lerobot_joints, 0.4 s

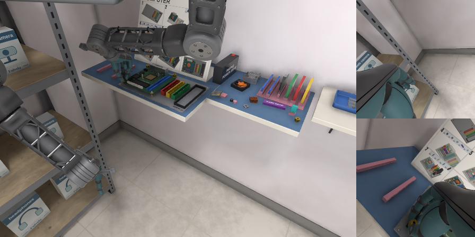R joints 30 6 -83 86 -7 -86 94, 390 81 914, -1 0 -100, 98 -21 -1, 6, tips 15 37 124, 24 57 125, 6 58 125, -10 41 58. L joints -9 7 -83 45 -47 -63 145, 74 112 632, -1 0 -100, -88 -48 1, 96, tips 15 12 123, 21 -106 124, 4 -106 125, -13 -107 122. Torso joints 576. Camera -371 -267 1364, 76 11 -64, 15 -99 0
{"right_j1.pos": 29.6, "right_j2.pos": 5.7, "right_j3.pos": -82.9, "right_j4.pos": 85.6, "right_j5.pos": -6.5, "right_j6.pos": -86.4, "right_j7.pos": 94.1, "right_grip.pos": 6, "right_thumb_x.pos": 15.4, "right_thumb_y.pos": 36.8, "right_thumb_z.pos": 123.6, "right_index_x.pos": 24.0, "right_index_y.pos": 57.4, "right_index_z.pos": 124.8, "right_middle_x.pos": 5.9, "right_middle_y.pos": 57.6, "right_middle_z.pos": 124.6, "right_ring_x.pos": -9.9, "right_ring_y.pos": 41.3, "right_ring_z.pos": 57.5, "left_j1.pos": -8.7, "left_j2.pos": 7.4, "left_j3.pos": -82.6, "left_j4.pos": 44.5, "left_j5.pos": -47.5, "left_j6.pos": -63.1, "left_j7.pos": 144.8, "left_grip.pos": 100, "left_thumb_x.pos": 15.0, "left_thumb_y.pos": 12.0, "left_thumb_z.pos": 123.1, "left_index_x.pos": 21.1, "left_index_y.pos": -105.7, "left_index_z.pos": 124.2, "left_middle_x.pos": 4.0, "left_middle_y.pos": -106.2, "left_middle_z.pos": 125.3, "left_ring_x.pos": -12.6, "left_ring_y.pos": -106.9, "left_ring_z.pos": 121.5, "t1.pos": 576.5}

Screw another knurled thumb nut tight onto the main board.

{"right_j1.pos": 33.5, "right_j2.pos": 12.1, "right_j3.pos": -86.6, "right_j4.pos": 90.8, "right_j5.pos": -2.3, "right_j6.pos": -73.8, "right_j7.pos": 81.1, "right_grip.pos": 15, "right_thumb_x.pos": 15.5, "right_thumb_y.pos": 32.7, "right_thumb_z.pos": 123.9, "right_index_x.pos": 24.6, "right_index_y.pos": 61.1, "right_index_z.pos": 124.8, "right_middle_x.pos": 5.9, "right_middle_y.pos": 62.2, "right_middle_z.pos": 124.8, "right_ring_x.pos": -9.9, "right_ring_y.pos": 40.2, "right_ring_z.pos": 58.3, "left_j1.pos": -8.7, "left_j2.pos": 7.3, "left_j3.pos": -82.6, "left_j4.pos": 44.4, "left_j5.pos": -47.5, "left_j6.pos": -63.0, "left_j7.pos": 144.9, "left_grip.pos": 100, "left_thumb_x.pos": 15.0, "left_thumb_y.pos": 12.0, "left_thumb_z.pos": 123.1, "left_index_x.pos": 21.1, "left_index_y.pos": -105.6, "left_index_z.pos": 124.2, "left_middle_x.pos": 4.0, "left_middle_y.pos": -106.2, "left_middle_z.pos": 125.3, "left_ring_x.pos": -12.6, "left_ring_y.pos": -106.9, "left_ring_z.pos": 121.5, "t1.pos": 576.6}
